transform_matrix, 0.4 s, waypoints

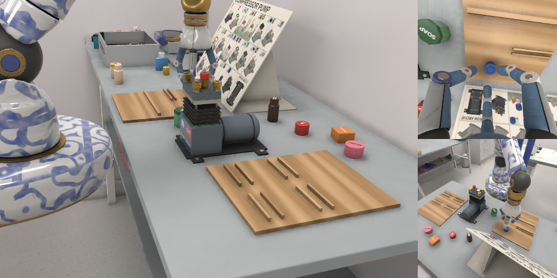R 471 263 77, 0 -1 -100, 38 93 -1, 43, tips 0 -30 146, 25 15 147, -26 15 146. Base. Camera 167 -825 406, 28 87 -40, 96 -29 3
matrix: -0.926 0.377 -0.003 0.471 0.377 0.926 -0.007 0.263 0.000 -0.007 -1.000 0.077; gripper: 0.043; thumb: 0.000 -0.030 0.146; index: 0.025 0.015 0.147; middle: -0.026 0.015 0.146
base: 0.000 0.000 0.000

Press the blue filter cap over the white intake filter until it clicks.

matrix: -0.935 0.355 0.003 0.475 0.355 0.935 -0.001 0.269 -0.003 0.000 -1.000 0.073; thumb: 0.000 -0.029 0.146; index: 0.025 0.015 0.146
